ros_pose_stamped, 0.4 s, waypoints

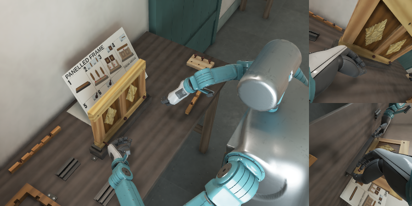R 512 -132 116, 63 -38 -68, 29 92 -25, 23, tips 15 28 124, 24 66 125, 7 67 125. L 555 133 65, 0 -95 -31, -98 -7 21, 3, tips 16 -37 125, 21 -56 125, 4 -54 125. Base. Camera 25 758 1239, 35 -55 -76, -85 -53 0
right_pose: {position: {x: 0.5123, y: -0.1316, z: 0.1156}, orientation: {x: 0.093, y: 0.911, z: -0.172, w: 0.364}}
right_gripper: {position: 0.0234}
right_thumb: {thumb_x: 0.0150, thumb_y: 0.0280, thumb_z: 0.1239}
right_index: {index_x: 0.0239, index_y: 0.0662, index_z: 0.1251}
right_middle: {middle_x: 0.0067, middle_y: 0.0666, middle_z: 0.1250}
left_pose: {position: {x: 0.5548, y: 0.1328, z: 0.0646}, orientation: {x: 0.632, y: -0.507, z: 0.367, w: 0.456}}
left_gripper: {position: 0.0027}
left_thumb: {thumb_x: 0.0156, thumb_y: -0.0372, thumb_z: 0.1247}
left_index: {index_x: 0.0209, index_y: -0.0561, index_z: 0.1252}
left_middle: {middle_x: 0.0042, middle_y: -0.0536, middle_z: 0.1245}
base: {forward: 0.0000, left: 0.0000, turn_left: 0.000}

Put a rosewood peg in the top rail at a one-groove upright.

right_pose: {position: {x: 0.5076, y: -0.2327, z: 0.1210}, orientation: {x: 0.201, y: 0.933, z: -0.133, w: 0.268}}
right_gripper: {position: 0.0232}
right_thumb: {thumb_x: 0.0152, thumb_y: 0.0281, thumb_z: 0.1239}
right_index: {index_x: 0.0238, index_y: 0.0659, index_z: 0.1252}
right_middle: {middle_x: 0.0067, middle_y: 0.0667, middle_z: 0.1250}
left_pose: {position: {x: 0.5715, y: 0.1350, z: 0.0672}, orientation: {x: 0.631, y: -0.509, z: 0.367, w: 0.455}}
left_gripper: {position: 0.0048}
left_thumb: {thumb_x: 0.0155, thumb_y: -0.0371, thumb_z: 0.1247}
left_index: {index_x: 0.0209, index_y: -0.0564, index_z: 0.1258}
left_middle: {middle_x: 0.0042, middle_y: -0.0580, middle_z: 0.1255}
base: {forward: 0.0002, left: 0.0001, turn_left: 0.000}
